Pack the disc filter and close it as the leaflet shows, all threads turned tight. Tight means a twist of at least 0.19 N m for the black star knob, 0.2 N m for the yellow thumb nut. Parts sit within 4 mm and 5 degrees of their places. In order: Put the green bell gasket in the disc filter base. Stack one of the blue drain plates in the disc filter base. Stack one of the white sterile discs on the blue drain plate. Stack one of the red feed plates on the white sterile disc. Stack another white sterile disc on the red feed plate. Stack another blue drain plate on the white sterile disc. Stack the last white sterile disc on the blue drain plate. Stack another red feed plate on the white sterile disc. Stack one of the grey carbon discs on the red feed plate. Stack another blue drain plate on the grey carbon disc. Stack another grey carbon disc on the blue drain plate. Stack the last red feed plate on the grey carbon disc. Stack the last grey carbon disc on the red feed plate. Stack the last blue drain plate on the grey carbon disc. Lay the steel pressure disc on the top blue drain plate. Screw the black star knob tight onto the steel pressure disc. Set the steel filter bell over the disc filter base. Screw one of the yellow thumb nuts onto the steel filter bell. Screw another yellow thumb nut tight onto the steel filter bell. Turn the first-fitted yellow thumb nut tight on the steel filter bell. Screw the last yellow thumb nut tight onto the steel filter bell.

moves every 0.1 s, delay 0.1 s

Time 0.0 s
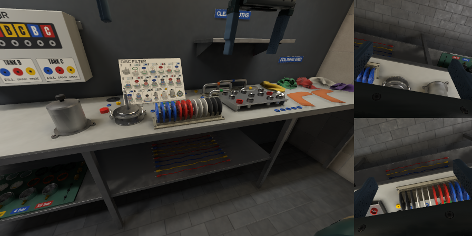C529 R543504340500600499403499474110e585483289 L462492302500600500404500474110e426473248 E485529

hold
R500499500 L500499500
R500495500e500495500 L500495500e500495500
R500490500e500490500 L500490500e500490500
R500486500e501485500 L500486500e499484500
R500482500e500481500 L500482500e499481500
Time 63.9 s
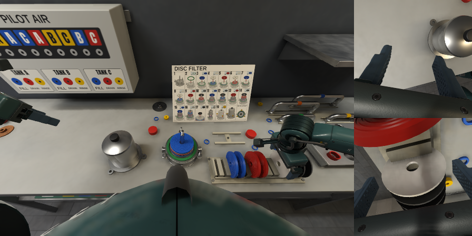C547 R599624310534594500499500600108e632546261 L401575322517591538591500459060e366546233 E500547

R500513500501499500460
R500505500501499500460
R500501500500500500460
R500500500
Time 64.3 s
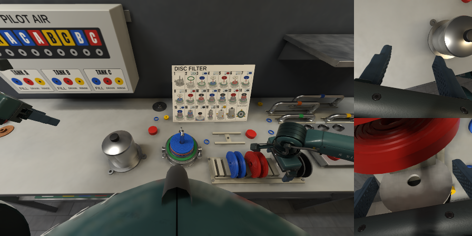C547 R599629310534594501498500600108e632548262 L401575322517591538591500459060e366546233 E500547

R500500500500500500460
R500500500500500500460
R500500500500500500490
R500500500500500500490
R500500500500500500490
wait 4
R500492500
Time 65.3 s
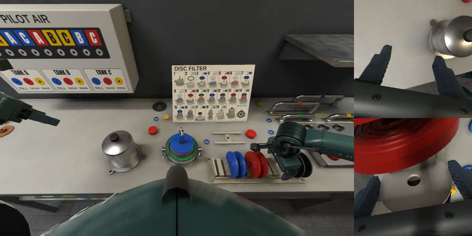C547 R599629310535594501498500600097e632548262 L401575322517591538591500459060e366546233 E500547

R500481500
R499464500
R498450500500500501500
R492446501500500504500
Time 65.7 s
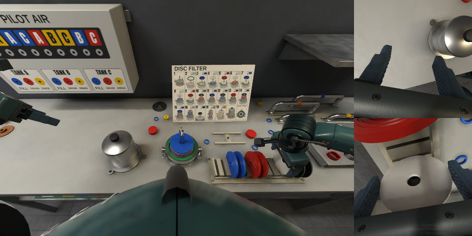C547 R599618310534594501498500600097e633546260 L401575322517591538591500459060e366546233 E500547

R484451503500500508500
R467463507500500515500
R452476510499500521500
R442483513499500526500
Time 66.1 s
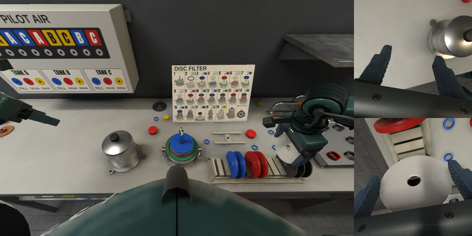C547 R592600312523597501498499600097e633542258 L401575322517591538591500459060e366546233 E500547

R439486514500500529500e496499515
R438488513500500529500e496498515
R437490513500500529500
R438492514501500530500
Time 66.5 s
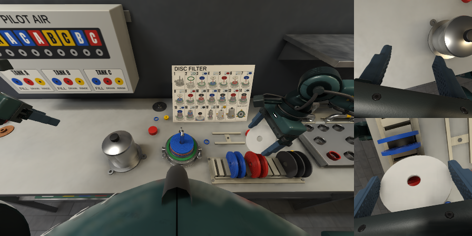C547 R563593317479598499498500600097e631541266 L401575322517591538591500459060e366546233 E500547

R437495514501500530500
R438498514500500530500
R439500513500500529500
R439503514500500530500
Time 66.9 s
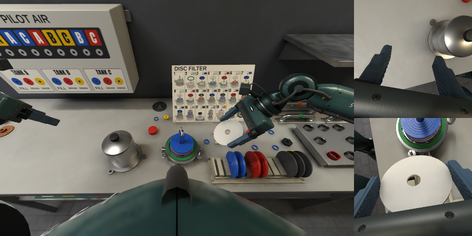C547 R537591322440580498498500600097e628546273 L401575322517591538591500459060e366546233 E500547

R439505513501500529500
R441508513501501528500
R446510512500501526500
R460509509500501520500
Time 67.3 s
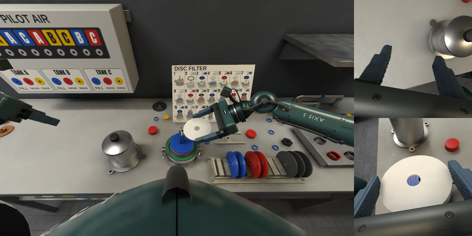C547 R512592327413549498498500600097e621558282 L401575322517591538591500459060e366546233 E500547

R475507506501501513500
R488504502
R496502500500500502500
hold
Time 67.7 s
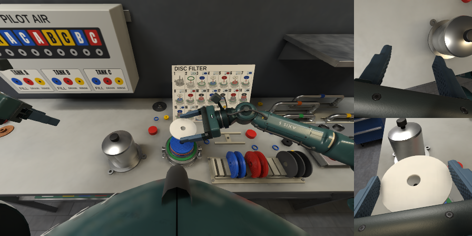C547 R502594329406534499499499600097e614569284 L401575322517591538591500459060e366546233 E500547

hold
R500504500
R499510500e498501501
R499519500
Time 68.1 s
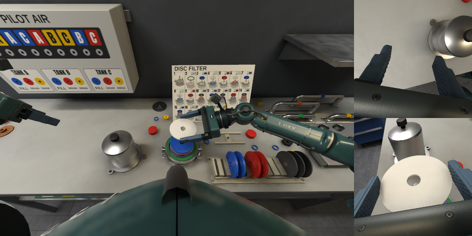C547 R502595329406534499499500600097e614570284 L401575322517591538591500459060e366546233 E500547

R500527500
R500536500
R500539500
R500533499
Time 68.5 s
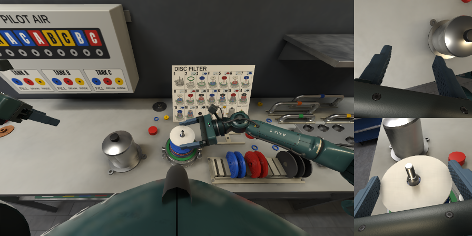C547 R502608329406534499499500600097e612575283 L401575322517591538591500459060e366546233 E500547

R501521500500500499511
R501510501
R500504500
hold
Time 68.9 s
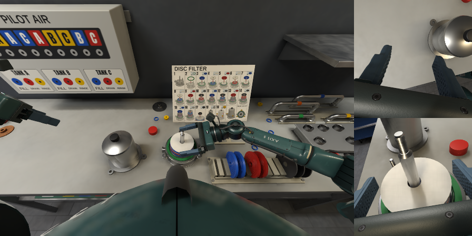C547 R502616329406534499498500600108e609580282 L401575322517591538591500459060e366546233 E500547

hold
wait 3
R500499501
hold
hold
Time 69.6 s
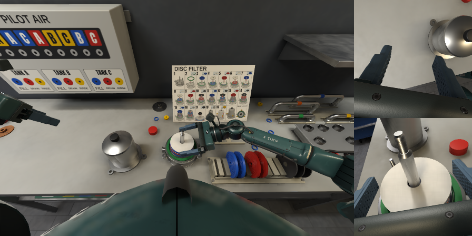C547 R502616329406534499499500600108e609580282 L401575322517591538591500459060e366546233 E500547

hold
R508492500
R518484499500500499500
R530479497500500494500
R537480494500500487500
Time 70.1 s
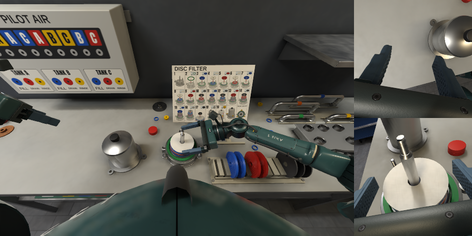C547 R506613329406535499499500600108e612577281 L401575322517591538591500459060e366546233 E500547

R541487491500500479500
R542495487500500473500
R542499486500500469500
R542500486499500468500
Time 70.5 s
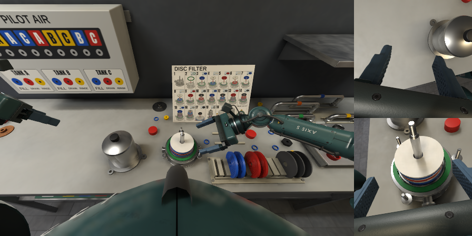C547 R522607326420560499498499600108e622561277 L401575322517591538591500459060e366546233 E500547

R543501486499500468500
R543501486500500468500
R543500486500500468500e501484503
R543500486500500468500e500486505
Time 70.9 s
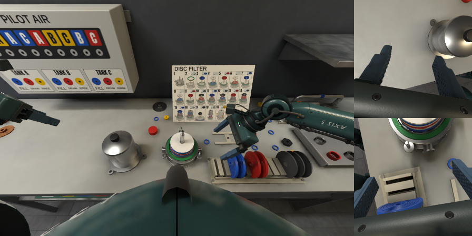C547 R541607320455589500498499600108e626551276 L401575322517591538591500459060e366546233 E500547

R544500485499500468500e498490507
R544500485499500468500e496493509
R542500486499500469500
R539500486499500471500
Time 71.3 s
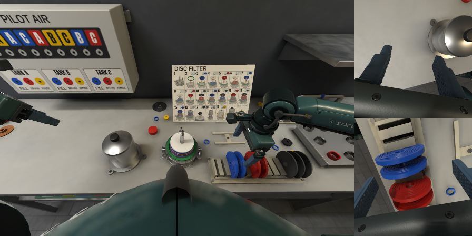C547 R559607314500600501499499600108e626546278 L401575322517591538591500459060e366546233 E500547

R530500489499500477500
R519500493499500485500
R509500496499499493500
hold
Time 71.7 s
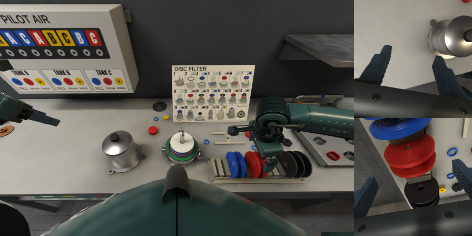C547 R573607310532595501499499600108e624546281 L401576322517591538591500459060e366546233 E500547

R500500500500500499500
hold
hold
R500508500
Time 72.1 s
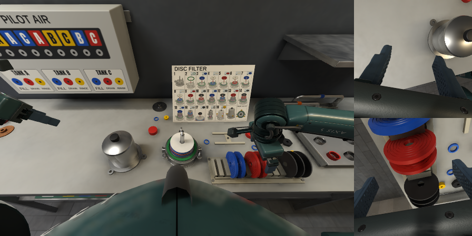C547 R573607310534594501498499600108e624546281 L401576322517591538591500459060e366546233 E500547

R500516500
R500528499
R500536500
R500538500
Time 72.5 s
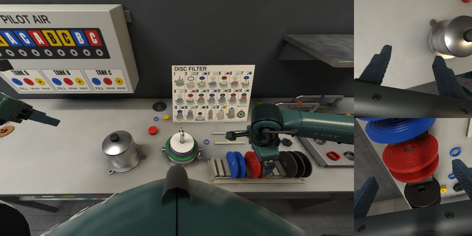C547 R573614310535594501499500600108e623548282 L401576322517591538591500459060e366546233 E500547

R500533500
R500523500
R500513500500500500460
R499505500500500500460
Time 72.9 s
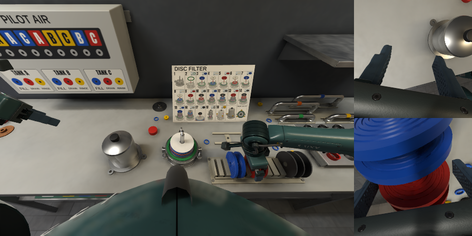C547 R573627309535594501499500600108e621554283 L401576322517591538591500459060e366546233 E500547

R500502500500500500460
R500500500500500500460
R500500500500500501490
R500500500500500500490
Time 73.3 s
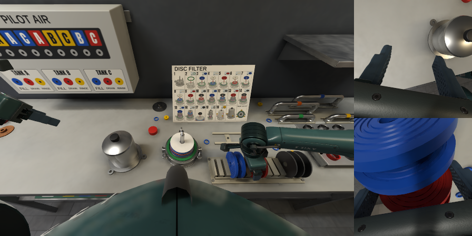C547 R573629310535594501499500600097e621555283 L401576322517591538591500459060e366546233 E500547

R500500500500500500490
hold
hold
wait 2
R500492500
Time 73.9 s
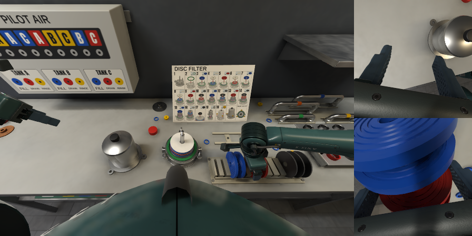C547 R573629310534594501499500600097e621555283 L401576322517591538591500459060e366546233 E500547

R500482500
R500466500
R499453500e507480497
R495447501500500503500e506476497
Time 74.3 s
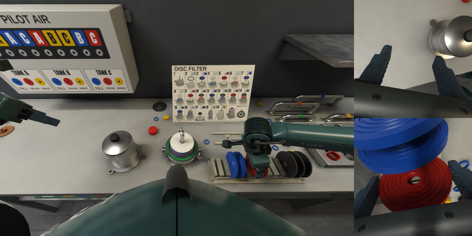C547 R573623309534594501499500600097e622552282 L401576322517591538591500459060e366546233 E500547

R489450502500500507500
R478462506500500514500
R467475510499500520500
R459482513499500525500
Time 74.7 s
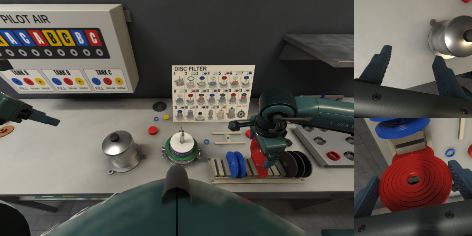C547 R568601311524597501498499600097e624543281 L401575322517591538591500459060e366546233 E500547

R455486514500499528500
R454488514501500530500
R454490514501500530500
R455492514500500530500
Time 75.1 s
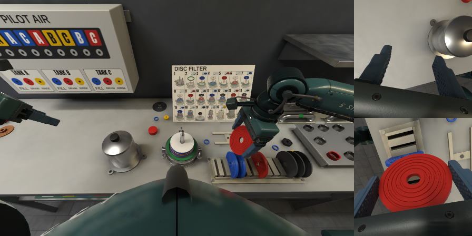C547 R550594316485599500498500600097e624543280 L401575322517591538591500459060e366546233 E500547

R454495514500500530500
R455498514500500530500e498512501
R455501513501500529500e496515503
R455503514501500530500e493524504
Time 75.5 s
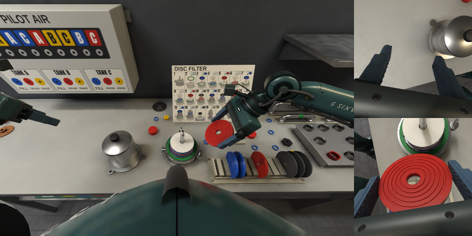C547 R530591321445583499498500600097e624548281 L401575322517591538591500459060e366546233 E500547

R456506513500500529500
R458509513500500528500
R461510511500500526500
R471509508500500520500
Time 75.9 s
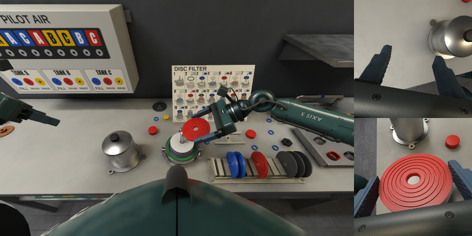C547 R511592327415553498498500600097e619560283 L401575322517591538591500459060e366546233 E500547

R482507505500501512500
R491503503501501506500
hold
R500500500500500500500
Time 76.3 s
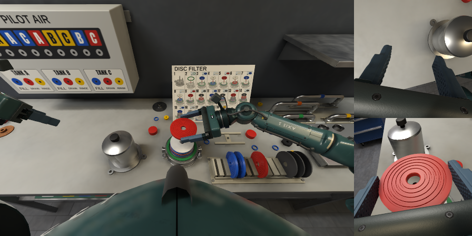C547 R503595329406534499499500600097e614571284 L401576322517591538591500459060e366546233 E500547

hold
R500501499
R500504499
R499508499
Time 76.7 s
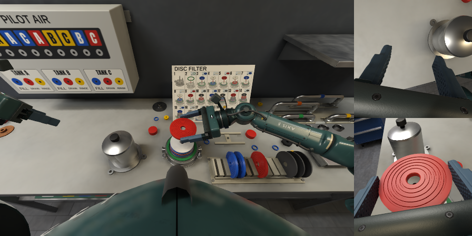C547 R503595329406534499499500600097e614571284 L401576322517591538591500459060e366546233 E500547

R499517499
R500526499
R500534500
R500537500
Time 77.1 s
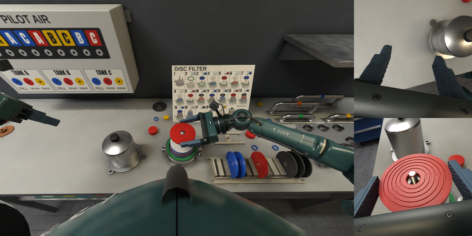C547 R502604329406534499499500600097e613574283 L401576322517591538591500459060e366546233 E500547

R500530500
R500519500500499500511
R500509500
hold
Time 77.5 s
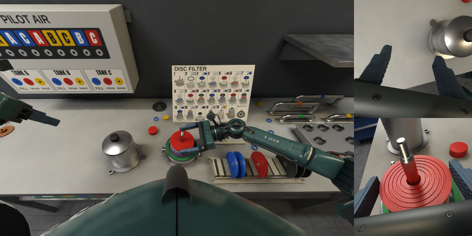C547 R502615329406534498498500600104e609581281 L401575322517591538591500459060e366546233 E500547

R500501500
hold
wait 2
R509492500
R519484499500501498500
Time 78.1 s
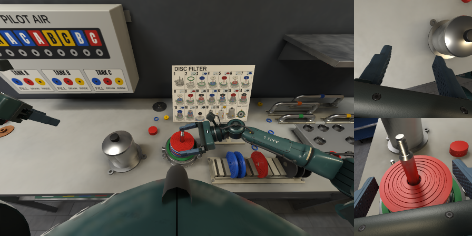C547 R502615329406534498498500600108e609581281 L401576322517591538591500459060e366546233 E500547

R534479497500501493500
R546480494500500487500
R557487491500500479500
R562495488500500473500
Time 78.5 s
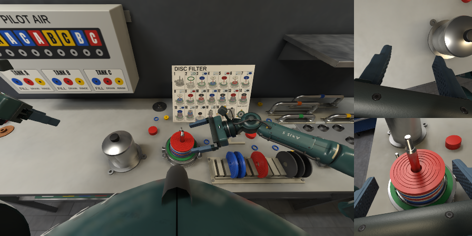C547 R515608328410543499499500600108e619571277 L401576322517591538591500459060e366546233 E500547

R565500486499500469500
R566501486499500468500
R565501486500500468500
R567501486500500468500
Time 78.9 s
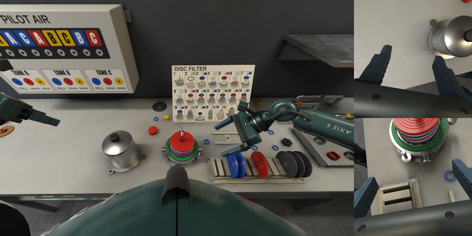C547 R542607323435576500499500600108e629554269 L401576322517591538591500459060e366546233 E500547

R567502486499500468500
R567502486499500468500
R567501486499500468500
R567501486499500468500
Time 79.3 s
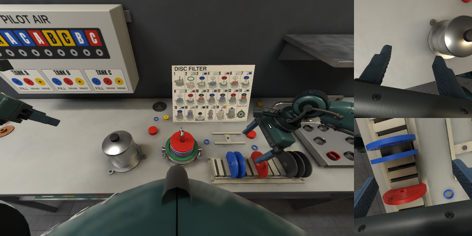C547 R571607317476597500499499600108e633547260 L401576322517591538591500459060e366546233 E500547

R566500486499500468500
R561500488500500470500
R547500490500500477500
R530501493499500485500
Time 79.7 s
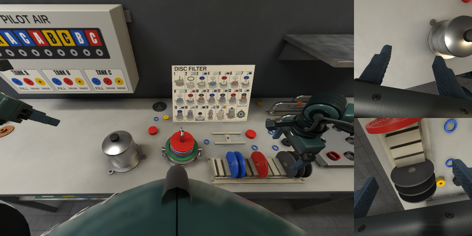C547 R598607312521598501499499600108e634544254 L401576322517591538591500459060e366546233 E500547

R514501497
R504500500
R501500500500499499500
R500500500
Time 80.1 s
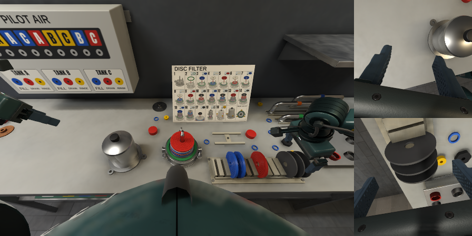C547 R606607311534594500499500600108e635543253 L401576322517591538591500459060e366546233 E500547

hold
R499501500
R500507500
R500515500
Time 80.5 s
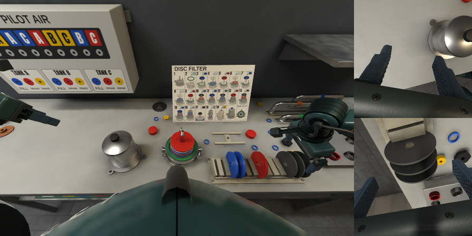C547 R606608311534594501498500600108e635543253 L401576322517591538591500459060e366546233 E500547

R500527500
R500537500
R500538500e498507509
R500533499
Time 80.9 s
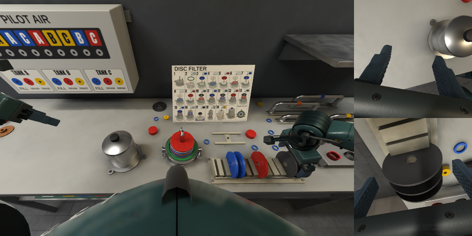C547 R606620311534594501498500600108e634546255 L401575322517591538591500459060e366546233 E500547

R500522500
R500513499500500500460
R500505500500500500460
R500502500500500500460
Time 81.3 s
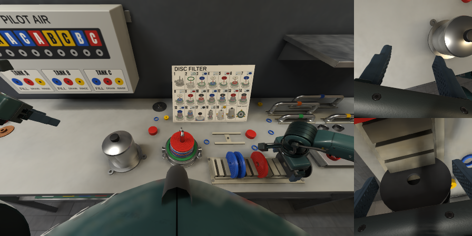C547 R606629310534594501498500600103e633548257 L401576322517591538591500459060e366546233 E500547

R500500500500500500460
R500500500500500500490
R500500500500500500490
R500500500500500500490
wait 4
R500491500
R500479500
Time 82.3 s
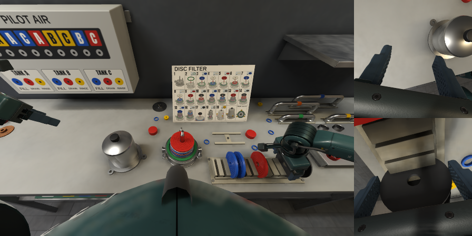C547 R606629310534594501498500600097e633549257 L401576322517591538591500459060e366546233 E500547

R500461500
R498448500500500501500
R490446502500500504500
R479451504500500509500
